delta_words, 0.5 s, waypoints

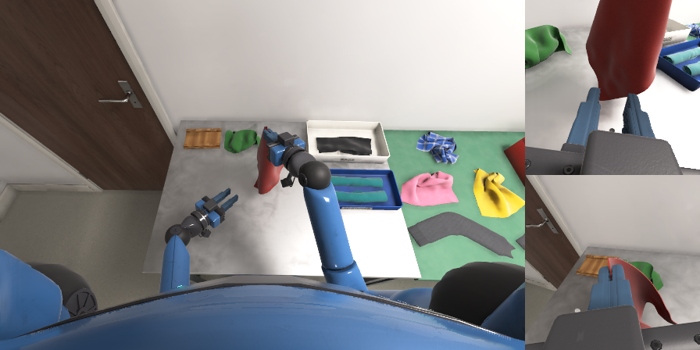R 17 555 458, -48 31 82, 88 13 46, 2. L -113 766 353, 65 24 72, 74 0 -67, 28. Base. Head 0 60. Camera 894, 0 87 50, 100 0 0

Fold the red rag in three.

R right 0 tipaway 0 close 2 L down 1 B500500500
